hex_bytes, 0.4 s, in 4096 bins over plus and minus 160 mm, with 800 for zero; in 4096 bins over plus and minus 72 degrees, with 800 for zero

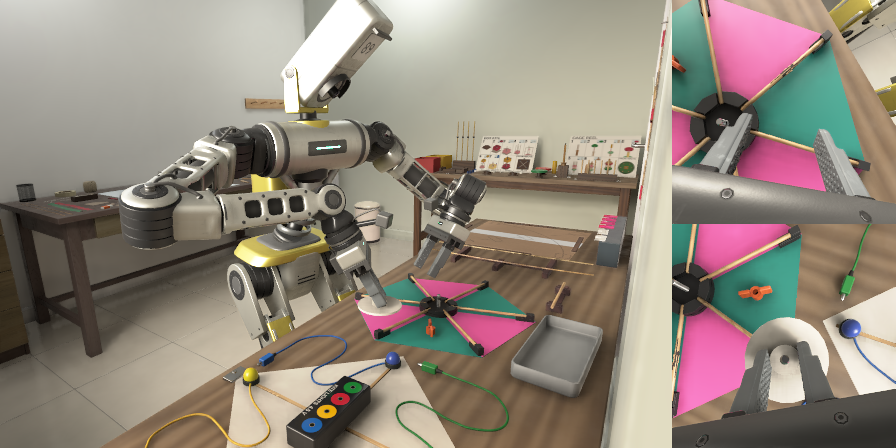R 72 326 737, 47 88 -4, -7 0 -100, 27. L 204 341 933, -50 85 -15, -25 2 97, 62. Base. Camera 419, -1 24 97, 100 3 0

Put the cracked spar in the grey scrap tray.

800800800800800800D469C68079AD7177DA993A39800800800
